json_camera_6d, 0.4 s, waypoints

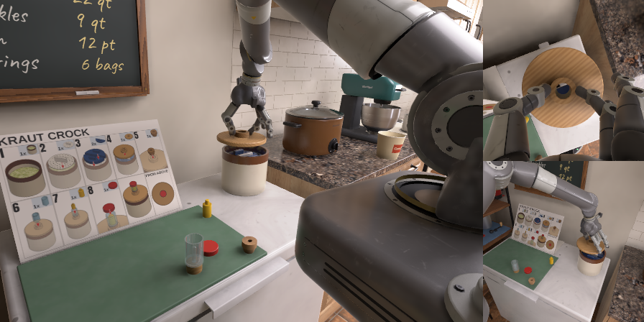R 3 -111 1035, -15 78 61, 95 -6 31, 44, tips 0 -36 176, 30 95 176, 0 32 178, -30 94 176. Camera 472, 5 -94 -34
{"arm": {"position": [0.003, -0.111, 1.035], "rotation": [-0.276, -0.625, 0.730, 0.950, -0.061, 0.307], "gripper": 0.044, "thumb": [0.000, -0.036, 0.176], "index": [0.030, 0.095, 0.176], "middle": [0.000, 0.032, 0.178], "ring": [-0.030, 0.094, 0.176]}}

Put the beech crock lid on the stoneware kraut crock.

{"arm": {"position": [0.019, -0.087, 1.060], "rotation": [-0.284, -0.635, 0.718, 0.947, -0.067, 0.315], "gripper": 0.030, "thumb": [0.000, -0.020, 0.172], "index": [0.030, 0.095, 0.176], "middle": [0.000, 0.009, 0.171], "ring": [-0.030, 0.094, 0.176]}}
